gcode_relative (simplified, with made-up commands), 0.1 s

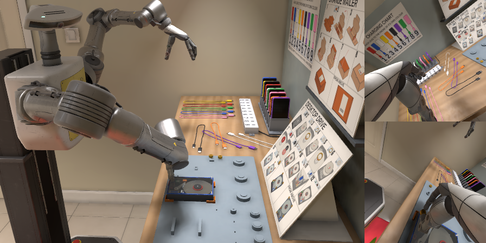R 468 -127 51, 0 2 -100, 4 100 2, 5, tips 17 35 123, 19 64 124, 7 48 68, -11 47 60. L 451 417 337, 0 0 -100, -100 0 0, 104, tips 9 10 133, 25 -112 135, 6 -113 135, -11 -113 131. Base. Camera 604 -1133 662, -9 92 -38, 100 9 -2

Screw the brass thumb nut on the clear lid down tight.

T1 G91 G1 X-0.1 Y0.2 Z0.5 A-0.1 B-0.1 C13.0 S11.4
T1 M100 (index) -0.1 3.4 0.4
T1 M100 (middle) 0.0 -0.8 5.6
T1 M100 (ring) 0.0 -2.0 4.0
T2 G91 G1 X0.1 Y0.6 Z-0.3
